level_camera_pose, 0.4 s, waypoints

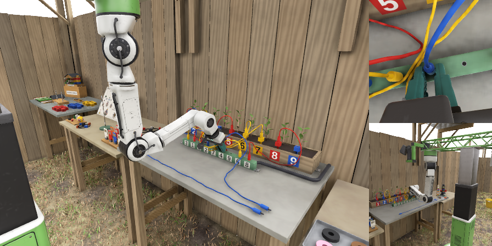R 186 479 1058, 43 80 41, 69 0 -72, 16. Base. Camera 538, 0 30 95, 100 2 0
R546620515543580541569500428016 B500500500

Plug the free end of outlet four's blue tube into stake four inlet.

R546619514543580541569500428024
